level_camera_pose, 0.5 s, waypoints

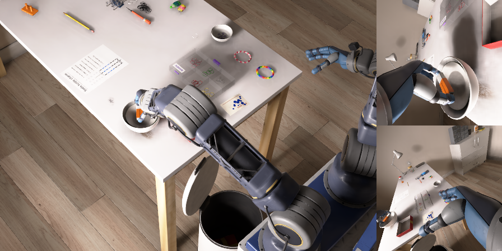R 389 1205 1127, -91 40 -10, 0 24 97, 81, tips 13 -10 103, 18 89 104, 3 90 105, -11 90 102. L -145 1408 1093, -37 93 1, 6 4 -100, 39, tips 11 -4 105, 13 -73 106, 6 -38 53, -9 -36 47. Camera 2226, 1 81 59, 100 -1 0
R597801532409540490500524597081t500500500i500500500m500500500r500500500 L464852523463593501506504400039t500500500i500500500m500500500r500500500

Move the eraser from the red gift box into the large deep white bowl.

L463857523463593501507504400024t500488500i501512500r500501500
